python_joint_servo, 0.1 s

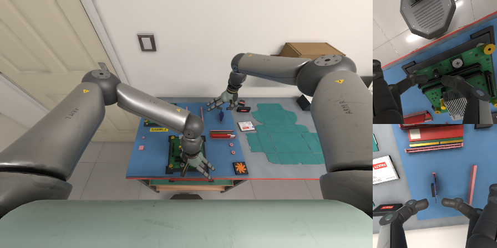R joints 96 22 -121 59 -66 21 41, 663 -239 104, -1 4 -100, 2 100 4, 23, tips 0 -21 129, 23 102 129, 0 20 130, -23 103 129. L joints 87 5 -110 116 -69 -12 79, 331 -32 60, 0 -6 -100, 50 87 -5, 23, tips 0 21 129, 23 -102 129, 0 -20 130, -23 -101 130. Torso joints 773. Base. Head 0 54. Camera 129 -1 689, 58 0 -81, 0 -100 0
right.servo_j([1.674, 0.391, -2.113, 1.037, -1.151, 0.368, 0.714])
right.gripper.move(0.023)
right.move_thumb(0.000, -0.021, 0.129)
right.move_index(0.023, 0.102, 0.129)
right.move_middle(0.000, 0.020, 0.130)
right.move_ring(-0.023, 0.103, 0.129)
left.servo_j([1.520, 0.094, -1.923, 2.020, -1.213, -0.218, 1.375])
left.gripper.move(0.023)
left.move_thumb(0.000, 0.021, 0.129)
left.move_index(0.023, -0.102, 0.129)
left.move_middle(0.000, -0.020, 0.130)
left.move_ring(-0.023, -0.101, 0.130)
torso.move(0.773)
base.move(0.000, 0.000, 0.000)
head.move(-0.001, 0.944)

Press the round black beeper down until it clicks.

left.gripper.move(0.017)
left.move_thumb(0.000, 0.017, 0.129)
left.move_middle(0.000, -0.016, 0.130)
left.move_ring(-0.023, -0.103, 0.130)
